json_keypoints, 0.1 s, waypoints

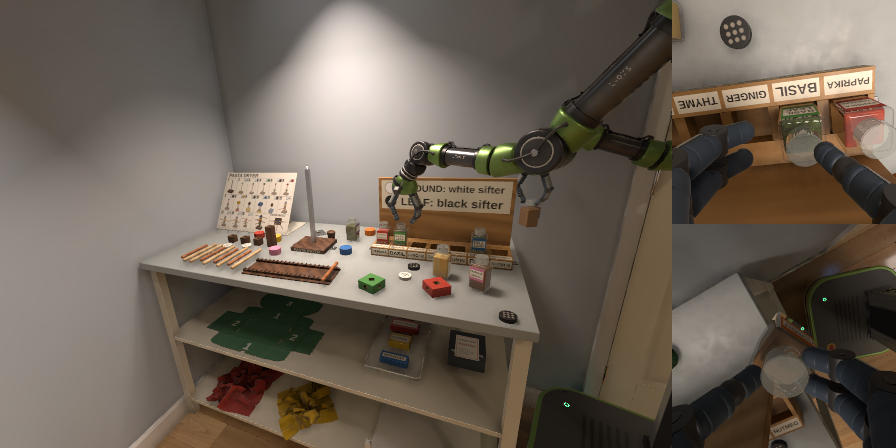R 356 -183 184, 0 0 -100, -99 12 0, 28, tips 0 -24 145, 12 22 146, -12 21 147. L 703 73 142, -1 -1 -100, 100 4 -1, 45, tips 0 32 146, 12 -31 147, -12 -31 147. Base. Camera 224 1038 478, 61 -73 -31, -78 -62 -6
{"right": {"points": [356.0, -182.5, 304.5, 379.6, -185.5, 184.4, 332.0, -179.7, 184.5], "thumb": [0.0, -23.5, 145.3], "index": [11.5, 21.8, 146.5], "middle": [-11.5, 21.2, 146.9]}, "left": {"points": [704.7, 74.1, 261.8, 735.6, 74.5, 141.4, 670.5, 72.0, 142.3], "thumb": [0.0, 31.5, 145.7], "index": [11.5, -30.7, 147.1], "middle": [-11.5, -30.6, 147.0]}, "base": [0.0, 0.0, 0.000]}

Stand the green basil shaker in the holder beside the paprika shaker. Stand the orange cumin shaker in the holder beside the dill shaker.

{"right": {"points": [355.4, -183.4, 305.2, 372.2, -185.2, 185.2, 339.1, -181.4, 185.2], "thumb": [0.0, -19.6, 144.1], "index": [11.5, 16.2, 144.7], "middle": [-11.5, 17.6, 145.3]}, "left": {"points": [673.0, 91.0, 265.1, 703.8, 98.6, 144.5, 638.5, 83.3, 145.6], "thumb": [0.0, 32.2, 145.7], "index": [11.5, -31.8, 147.1], "middle": [-11.5, -31.6, 147.0]}, "base": [0.1, 0.0, -0.001]}
